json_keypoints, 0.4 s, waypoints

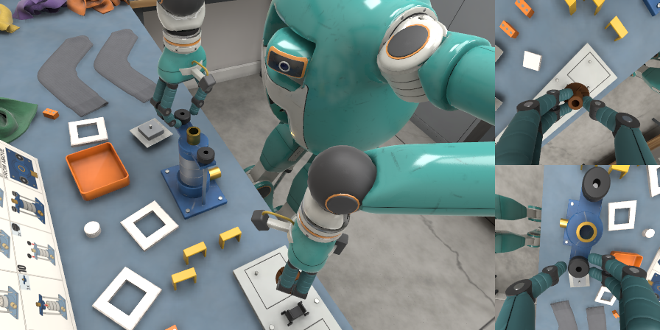R 387 48 177, 0 0 -100, 96 28 0, 31, tips 0 -25 145, 12 23 146, -12 24 146. L 336 398 123, 0 0 -100, -70 -71 0, 11, tips 0 14 145, 12 -15 146, -12 -14 146. Base. Camera 560 542 629, -38 -55 -75, -88 45 12
{"right": {"points": [387.0, 48.6, 296.6, 362.5, 41.3, 176.6, 411.5, 55.4, 176.6], "thumb": [0.0, -24.5, 144.8], "index": [11.5, 23.3, 145.9], "middle": [-11.5, 23.8, 145.8]}, "left": {"points": [336.0, 397.8, 242.7, 324.6, 386.5, 122.8, 346.7, 408.9, 122.7], "thumb": [0.0, 14.2, 144.6], "index": [11.5, -14.6, 146.0], "middle": [-11.5, -14.1, 145.9]}, "base": [0.0, 0.0, 0.000]}

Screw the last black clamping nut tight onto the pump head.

{"right": {"points": [386.6, 46.7, 296.5, 376.1, 22.1, 176.6, 396.3, 70.4, 176.3], "thumb": [0.0, -25.5, 145.8], "index": [11.5, 25.1, 146.5], "middle": [-11.5, 24.4, 146.7]}, "left": {"points": [335.9, 397.8, 242.1, 328.4, 390.6, 122.2, 342.4, 404.8, 122.1], "thumb": [0.0, -1.6, 137.7], "index": [11.5, -3.5, 141.8], "middle": [-11.5, -3.0, 141.8]}, "base": [0.0, -0.1, 0.000]}
